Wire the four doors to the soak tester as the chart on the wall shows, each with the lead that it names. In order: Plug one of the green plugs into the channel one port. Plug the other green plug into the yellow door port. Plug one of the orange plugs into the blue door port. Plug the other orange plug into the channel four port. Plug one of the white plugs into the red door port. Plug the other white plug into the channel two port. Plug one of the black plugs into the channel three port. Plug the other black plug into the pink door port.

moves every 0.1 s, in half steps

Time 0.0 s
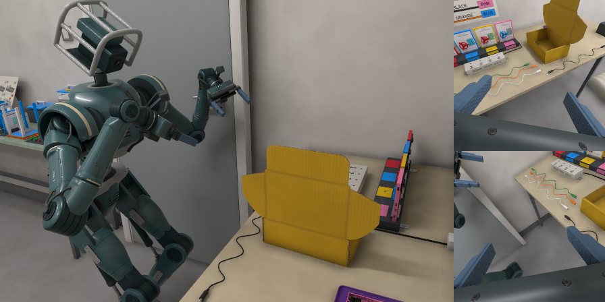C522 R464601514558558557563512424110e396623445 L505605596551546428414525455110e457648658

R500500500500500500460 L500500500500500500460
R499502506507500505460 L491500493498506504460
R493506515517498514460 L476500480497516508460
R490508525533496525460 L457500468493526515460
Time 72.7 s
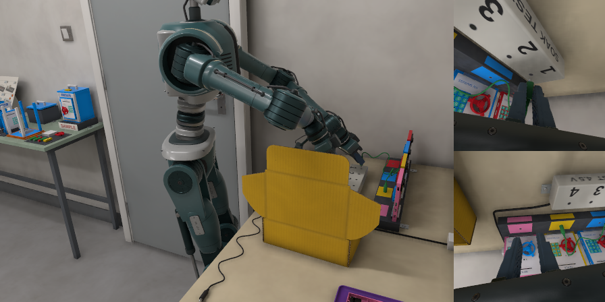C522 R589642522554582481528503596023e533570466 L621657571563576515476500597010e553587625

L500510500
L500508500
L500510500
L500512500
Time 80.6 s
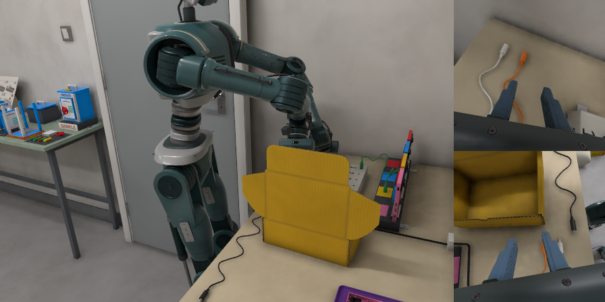C522 R549646521487583445406508533038e539566486 L596661597534567566591493460037e562574614

R494544517495494511500 L526480588503512512500
R496550520503496508500 L516492587501510512500
R502546520511496505500 L505510574497508510500e489494569
R503534514510498503500 L499524548e486512546
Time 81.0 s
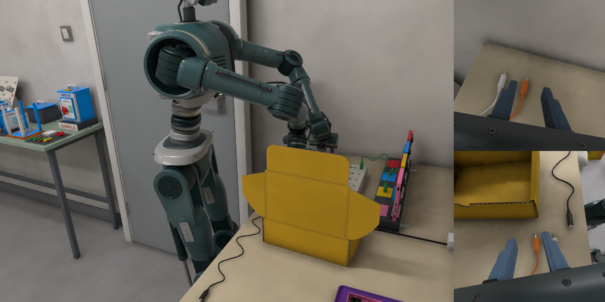C522 R549656525484583447405501530038e538572491 L599661614533570563588500453037e562570629

R503518510508498501500 L500530524498502502500
L501522506
hold
R500500500
hold
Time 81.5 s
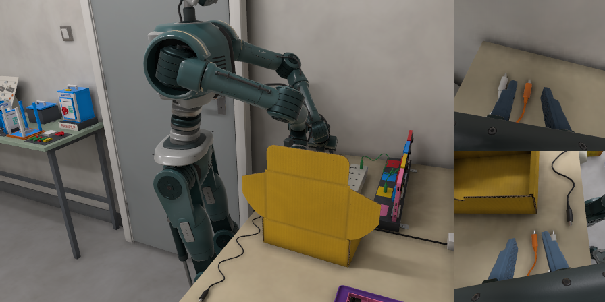C522 R549657526484584449405500530038e537574491 L599664616533570563588500453037e560572631

L500502500500500500487
L502508504504502498500
L507514509509502493500
L507518509511502493500
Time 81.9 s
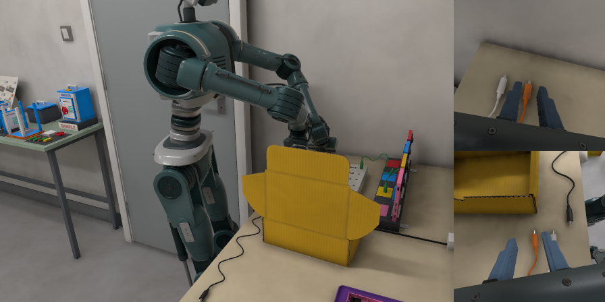C522 R549657526484584449405500530038e537574491 L600666617535568564588500452024e560574629

L505518506508502495500
L500522504504502498500
L500522502
L500520500
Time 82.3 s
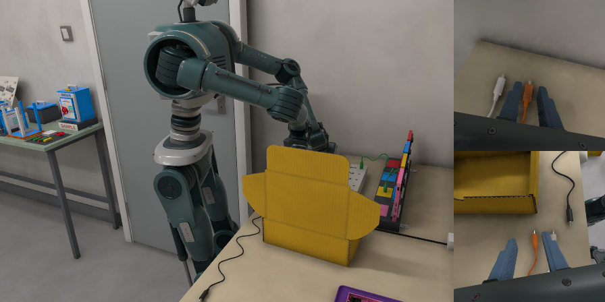C522 R549657526484584449405500530038e537574491 L600670617537565566587500451024e559578626

L502514500
hold
hold
hold
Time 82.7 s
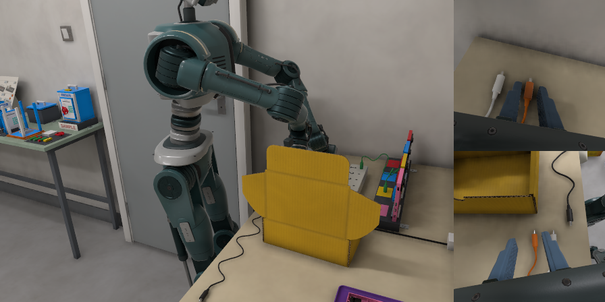C522 R549657526484584449405500530038e537574491 L601672617537565566587500451024e558579625

L500500500500500500476
hold
hold
hold
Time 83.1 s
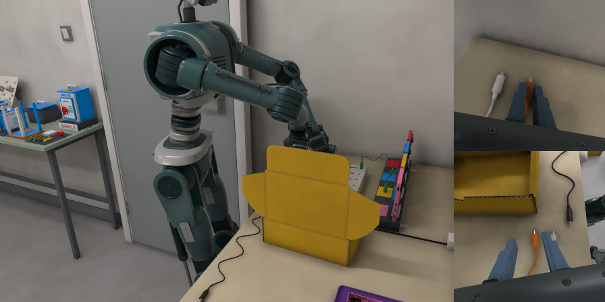C522 R549657526484584449405500530038e537574491 L601672617537565566587500451011e558579625

hold
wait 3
R498506498494500503500 L504500498498510496500
R496510496490500503500 L507498493495520494500e494500525
R492518497484500504500 L519498490492528501500e495492533
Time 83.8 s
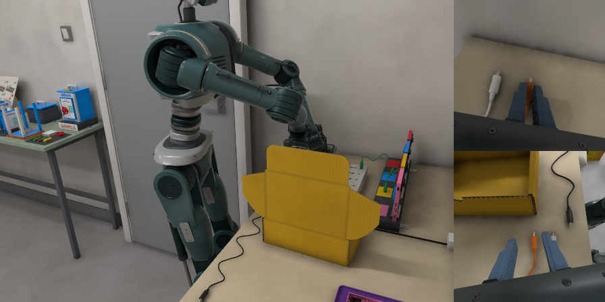C522 R548658525483582445405500530038e537575494 L601672616545565561583497444011e558579627

R494524497480500506500 L525498488489530511500
R498530502480500506500 L521496486490518521500
R503526508480500506500 L505498491493504527500
R505520512486500505500 L492494503492498521500
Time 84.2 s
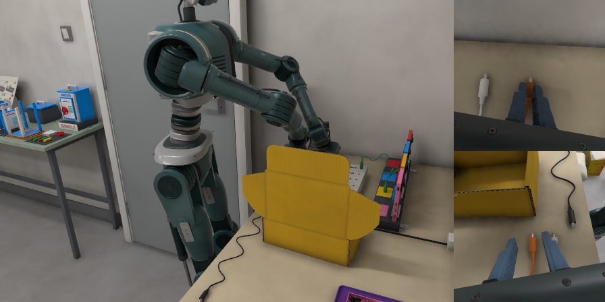C522 R548664526480572434405500530038e535580504 L605671614540575552576504435011e559576631

R507512511492500503500 L483490516491498513500
R507504505496500500500 L485492513493500507500
hold
hold
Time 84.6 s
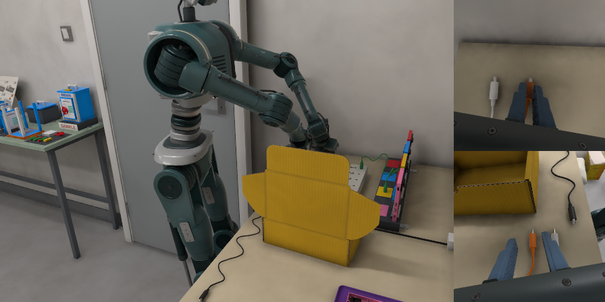C522 R549665527479570432405500530038e533583510 L602670616537579549576505435011e558573637

R500500500
R500502500500502500489
R497508494494504503500
R495514490488504505500
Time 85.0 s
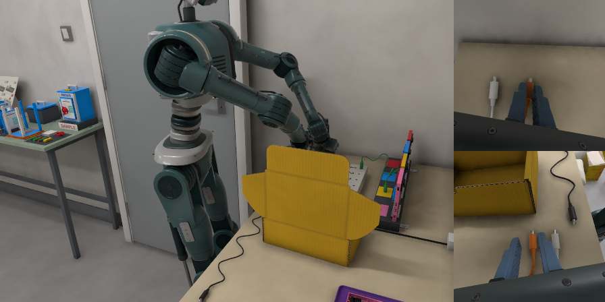C522 R549666526477568431405500532027e532583510 L602670616537579549576505435011e558573636

R495518490488504505500
R497520492492502503500
R497522494
R498522496498500500500
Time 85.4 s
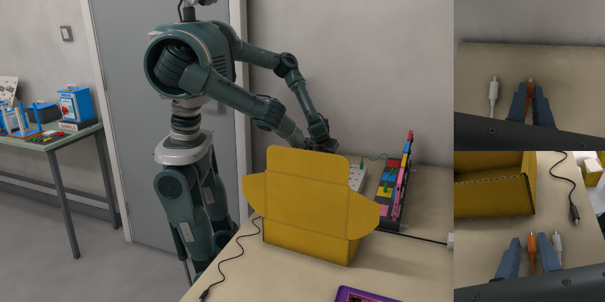C522 R548670525474564428406500533027e529588516 L602670616537579549576505435011e558573636

R500520500
R500516500
hold
hold
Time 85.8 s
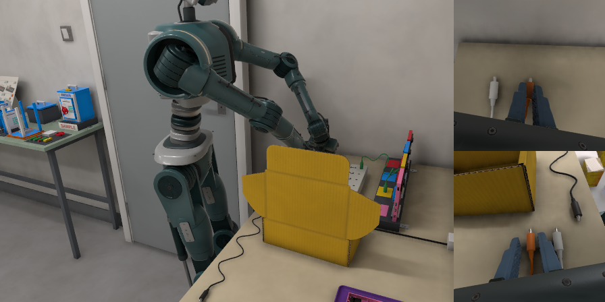C522 R548673525475564428406500533027e527590518 L602670616537579549576505435011e558573636

R500502500500500500473
hold
hold
hold
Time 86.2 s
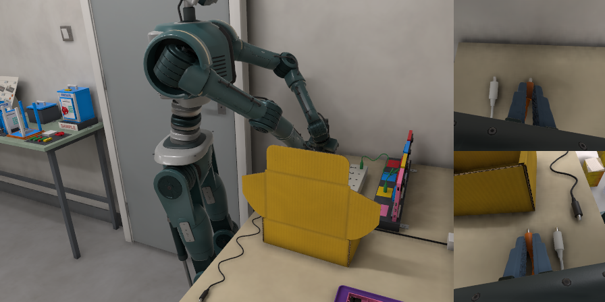C522 R549673525475564427406500533011e526590519 L602670616537579549576505435011e558573636

R498502500
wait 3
R500480500502502498500 L505480493498496498500
R502456500503504492500 L514462483495492494500
R510440497504510482500 L531458463489480491500
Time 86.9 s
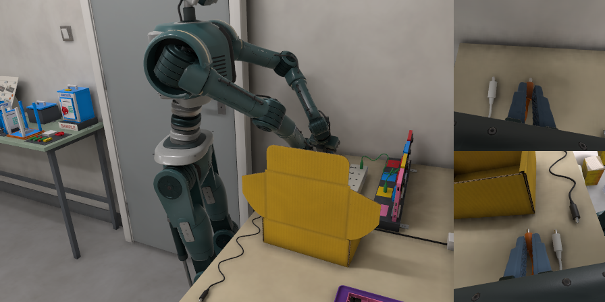C522 R549669525476566428406502534011e530587514 L603666615537579549578503437011e559571637

R514442497504516476500 L541468448483470486500
R520452500505520469500 L546476437474464482500
R524460502505520467500 L542482440472462481500
R526464503507520467500 L539484444468464479500
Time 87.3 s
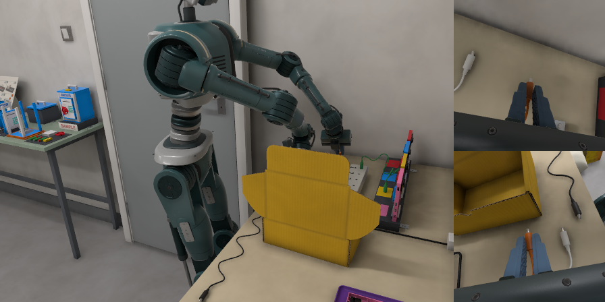C522 R552658525482573434413520546011e535579503 L612660603534583545590485459011e560571631

R527468505507522467500 L533482449466466479500e505496487
R527472507507522467500 L530480455466466479500
R529474507505520469500 L526480455464466481500
R529476507507520469500 L522484456464466481500
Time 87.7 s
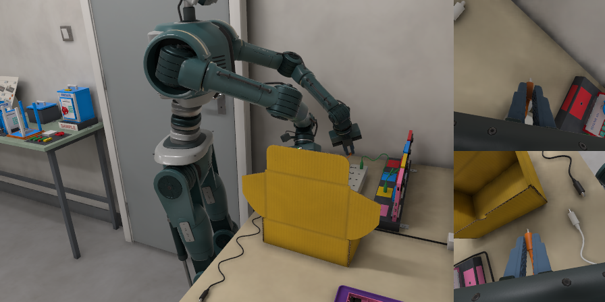C522 R558652526490579440428536559011e537574498 L618657593536587532593466488011e561571629

R529478509507522469500 L524484458462466482500
R529480509507522467500 L524484458462466484500
R531480509509522467500 L524486460462466486500
R531480507509522467500 L524488460462466486500
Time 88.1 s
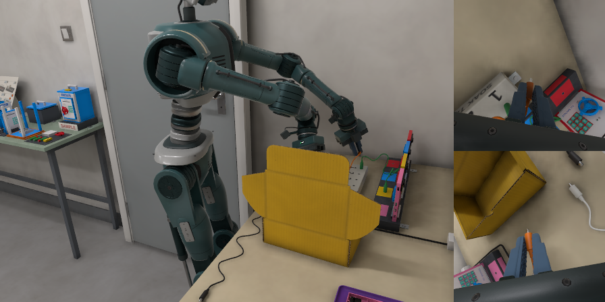C522 R564648528500584445448547571011e538571495 L623653584540590517587457522011e560572630

R531482507509522469500 L526490459462466486500
R533482509511522467500 L526490459462468486500
R535480509513522467500 L524492460461468488500
R535480509513524465500 L522492458461466488500
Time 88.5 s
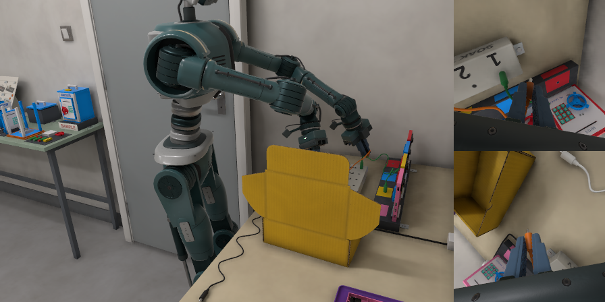C522 R571644530511586451472550582011e539569491 L628651575546589503574460553011e559575629

R535480511513526465500 L524492458461466490500
R537480511515526464500 L524496460461466490500e497514488
R539480510517526464500 L526498459459468490500
R539480510518528462500 L526502459461468492500
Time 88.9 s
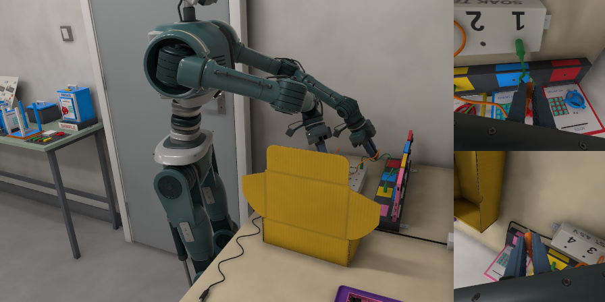C522 R579639532525587457501545589011e539568489 L633650567552584489556475579011e559578627

R539478512520528460500 L526504459461468492500
R539478510518528462500 L527510465467472493500
R539480508519526464500 L527516469473478495500
R533484509517522470500 L524520478482484496500
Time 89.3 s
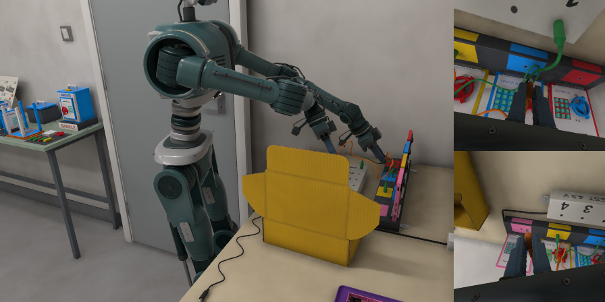C522 R587635534540583462529528591011e538568488 L639652559558579481538494592011e557583621

R527486505514518475500 L521522484488490497500
R521490506510514481500 L515522491494496499500
R515492505507510485500 L509518493496498498500
L504510498
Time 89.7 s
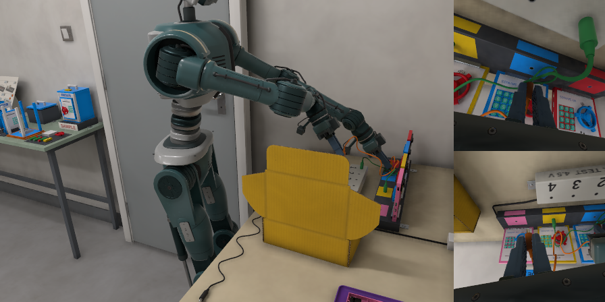C522 R591633535548580464542515589011e538569488 L642656556560577479533500594011e556586614

R502498500
R500500500500500500500
hold
hold
L502504500
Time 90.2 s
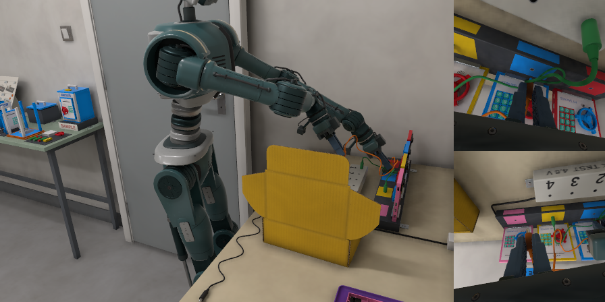C522 R591632535549579464543514589011e538569488 L642656556561576478533500594011e556586614

L502510500
L500514500
L498512500
L500512500
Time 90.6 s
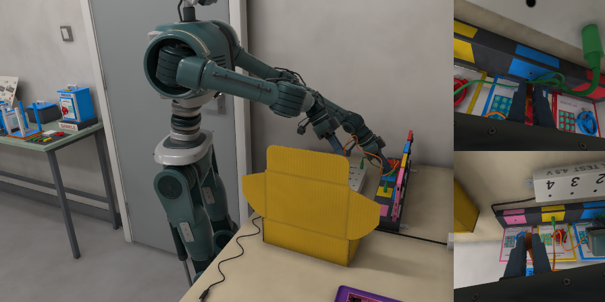C522 R591633535548580464543515589011e538569488 L642658556561577479533500594011e556587612

L500512500
L500510500
L500508498
L500510498
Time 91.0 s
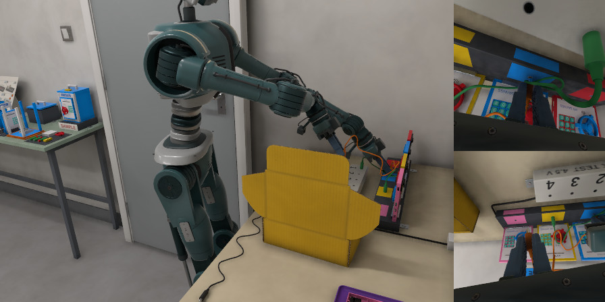C522 R591632535549580464543515589011e538569488 L643660556561576478533500594011e555587611

L498512500
L498516500500500500500
L498520502
L496520502
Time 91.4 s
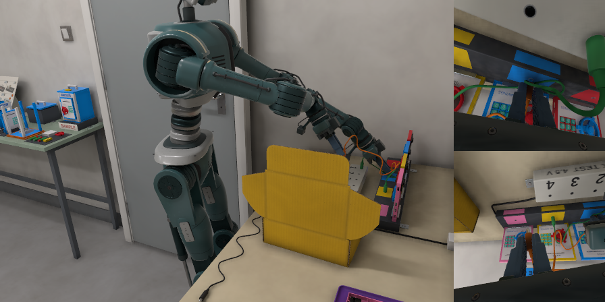C522 R591632535549579464543514589011e538569488 L643661556562575478533500594011e555588609

L494524505
L494528505
L492530505
L490530505
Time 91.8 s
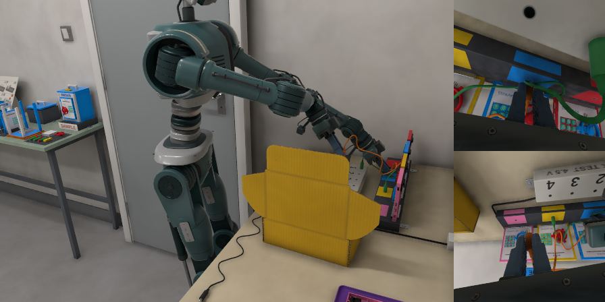C522 R591632535549579464543514589011e538569488 L643662556563574477534500594011e554588608

L490528505
hold
hold
hold
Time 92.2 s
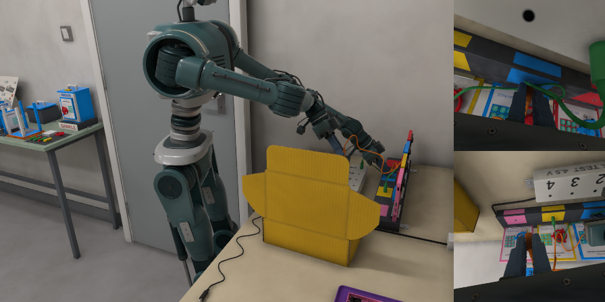C522 R591632535549579464543514589011e538569488 L643663556563574477533500594011e554589608

L492524505503500510500
L494524505503500512500
L494522503505500512500
L494522503505500512500
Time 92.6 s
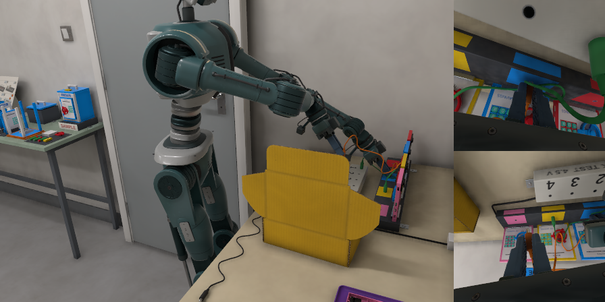C522 R591632535549579464543514589011e538569488 L643663556560577478534500594011e554588606

L494520503505500512500
L494520503503500512500
L494520503503500510500
hold
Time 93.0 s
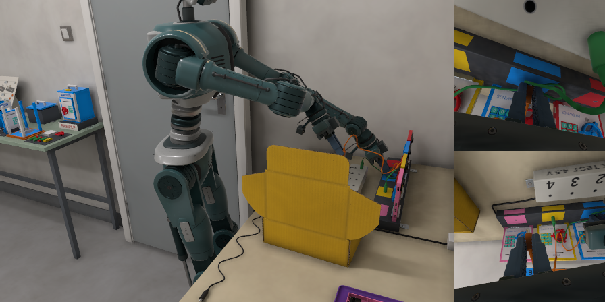C522 R591632535549579464543514589011e538569488 L644663556557580479534500594011e555587602

hold
hold
L494520503500500502500
L494520505500498498500
L494520505500498496500
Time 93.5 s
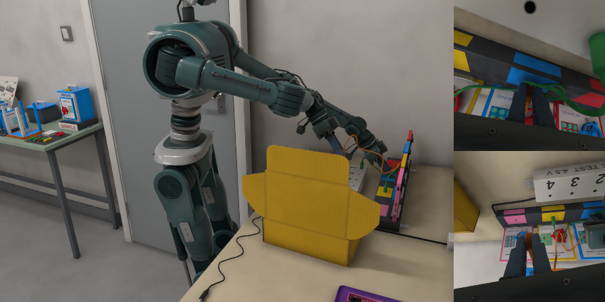C522 R591632535549579464543514589011e538569488 L644663556558578479533500594011e555587603

L492520505500500496500
L492520505498500496500
L492520505498500496500
L492520505500500496500
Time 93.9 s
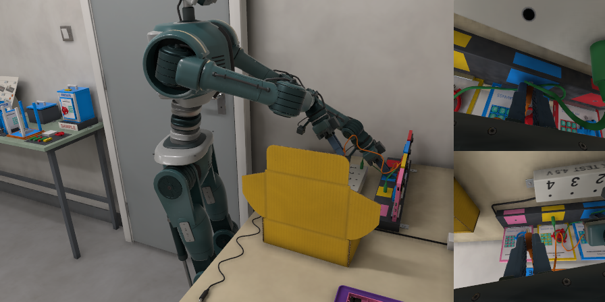C522 R591632535549579464543514589011e538569488 L643663556563574477533501594011e554589607

L492520505500500496500
L492520505500500496500
L492520505500500496500e497506506
L492520505500500500500
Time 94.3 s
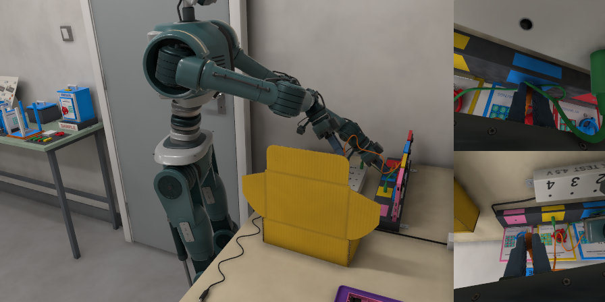C522 R591632535549579464543514589011e538569488 L643663556567570476534500594011e553590610

hold
hold
hold
L492520505505498508500
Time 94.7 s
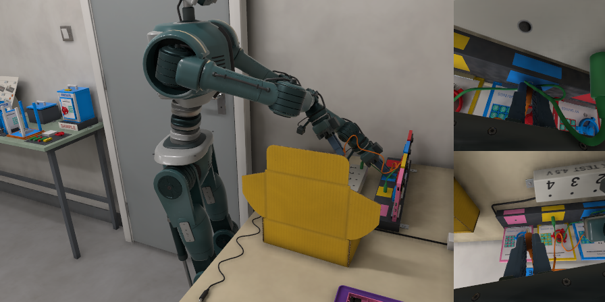C522 R591632535549579464543514589011e538569488 L643663556568569475534500594011e553590610

L494520503509498507500
L494520503509500509500
L494520503509500509500
L492520503509500509500
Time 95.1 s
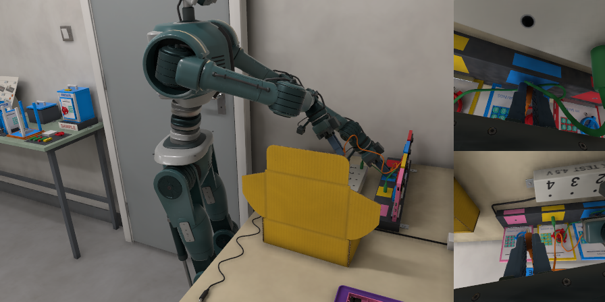C522 R591632535549579464543514589011e538569488 L643663555566572479533496594011e554589608

L492518503509500507500
L492518503507500509500
L492518503507500507500
hold
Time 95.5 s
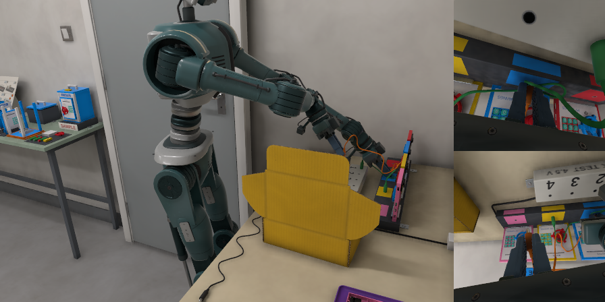C522 R591632535549579464543514589011e538569488 L643663555565574482534493594011e554588606

hold
hold
L494518505499500506500
L494518505495500509500
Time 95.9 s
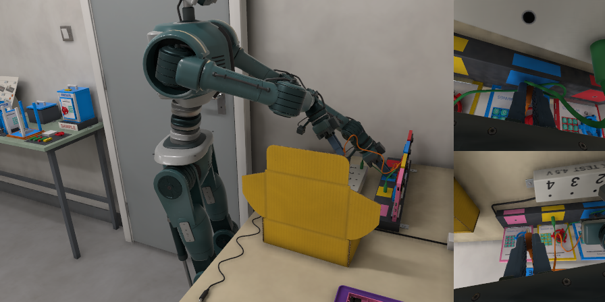C522 R591632535549579464543514589011e538569488 L643663555564575481534495594011e554588606

L494518505493498509500
L494518505493498507500
L494518505493500507500
L494518505493500507500
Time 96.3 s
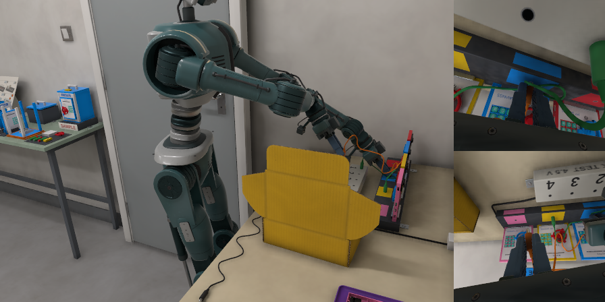C522 R591632535549579464543514589011e538569488 L643663556562575476534502594011e554588607

L494518505493500507500
L494518505493500507500
L494518505495498507500
hold
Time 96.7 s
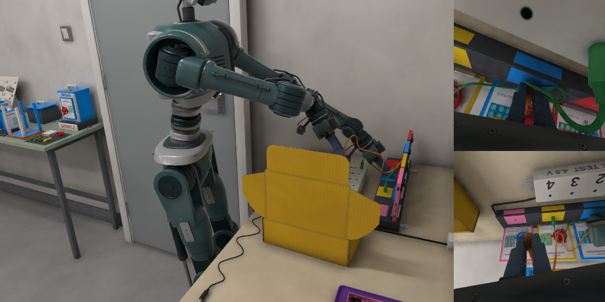C522 R591632535549579464543514589011e538569488 L643663556561574472534507594011e554588609

hold
L494518505503500506500
L494520503505500510500
L494520503509500511500
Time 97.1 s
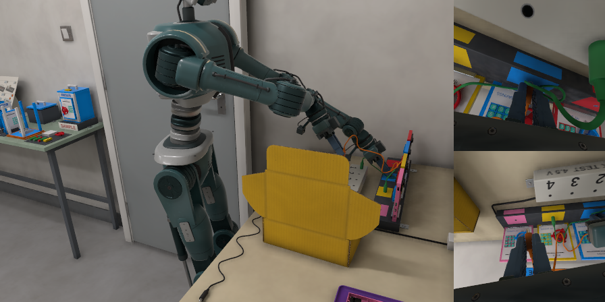C522 R591632535549579464543514589011e538569488 L644663556559576473533507594011e555588608

L494520503509500511500
L494520503509500511500
L494520503507500511500
L494518503509500511500
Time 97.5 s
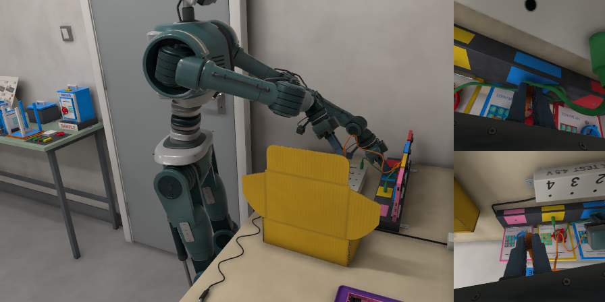C522 R591632535549579464543514589011e538569488 L644663556555580477533504594011e555586602

L492518503509500511500
L494518501507500511500
L492518501505502512500e490486433
L490518501e490488439
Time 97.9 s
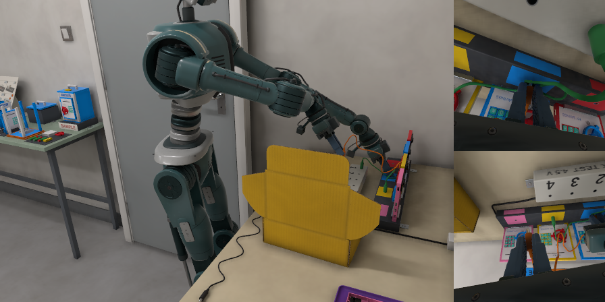C522 R591632535549579464543514589011e538569488 L644663556551583481534501594011e554583593

L488518501503500506500
hold
hold
L494506501e509514555
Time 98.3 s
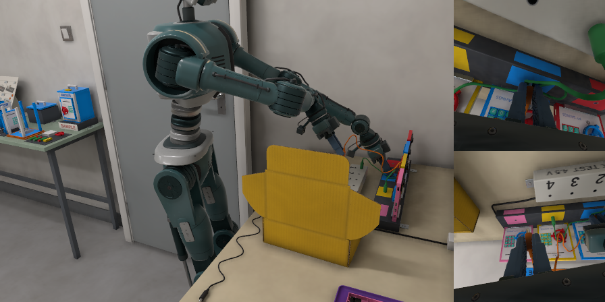C522 R591632535549579464543514589011e538569488 L644663556552584481533501594011e554582588

L492498503e518514585
L490488503e515504575
L490486503e510496541
L494482501500500500500e507496533
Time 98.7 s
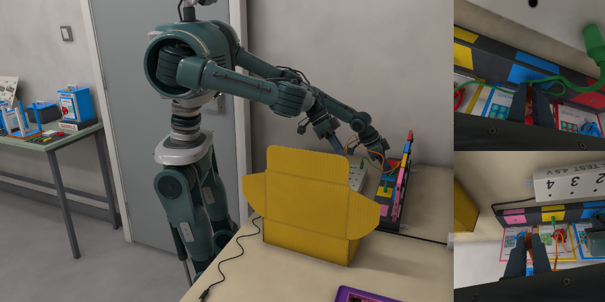C522 R591632535549579464543514589011e538569488 L643661556550585481533501594011e557583601

L498482502499500492500e507498548
L496484504497500486500
L490486503494500482500
L490488501494500484500
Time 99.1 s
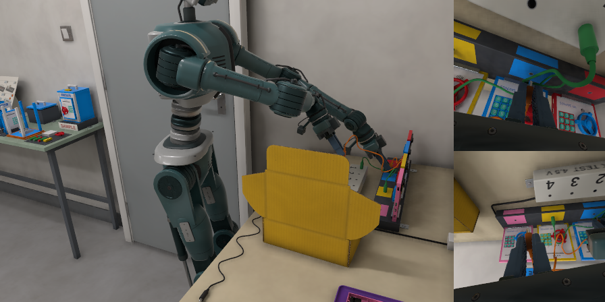C522 R591632535549580464543515589011e538569488 L641657556558579479533501594011e558583612

L494492499
L498498500
hold
R500500500
hold
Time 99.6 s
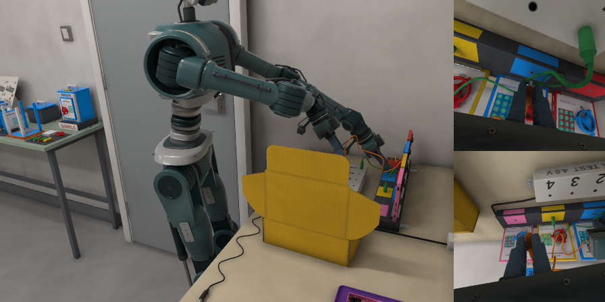C522 R591632535548580464543515589011e538569488 L641657556559578478533501594011e557584615

hold
L502504500498500498500
L504508500
L504510498500500496500
L504510498
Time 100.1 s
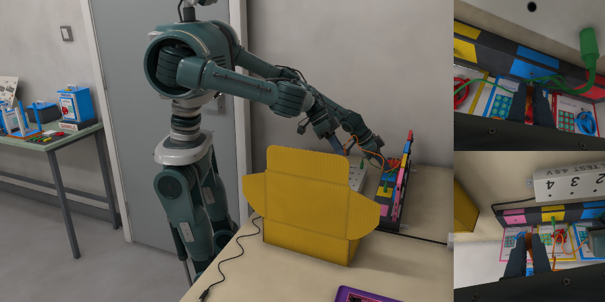C522 R591632535548580464543515589011e538569488 L641658556560577478534501594011e557584614

L504512500500500498500
L504510500
L502510500
L500508500
